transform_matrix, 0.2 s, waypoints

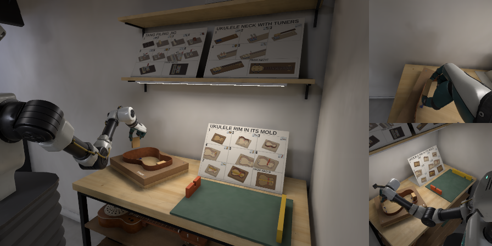R 680 -287 1042, 30 29 -91, 70 -72 0, 30, tips 15 15 124, 14 75 125, 6 45 62, -10 43 56, -22 41 50. Base. Camera -586 -610 1414, 98 2 -21, 3 -100 0
matrix: 0.653 0.695 0.300 0.680 0.632 -0.719 0.290 -0.287 0.417 0.000 -0.909 1.042; gripper: 0.030; thumb: 0.015 0.015 0.124; index: 0.014 0.075 0.125; middle: 0.006 0.045 0.062; ring: -0.010 0.043 0.056; little: -0.022 0.041 0.050
base: 0.000 0.000 0.000

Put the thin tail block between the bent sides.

matrix: 0.627 0.701 0.341 0.678 0.643 -0.712 0.282 -0.289 0.441 0.042 -0.897 1.029; gripper: 0.015; thumb: 0.015 0.024 0.123; index: 0.016 0.065 0.124; ring: -0.010 0.043 0.055; little: -0.021 0.041 0.051
base: 0.000 0.000 0.001
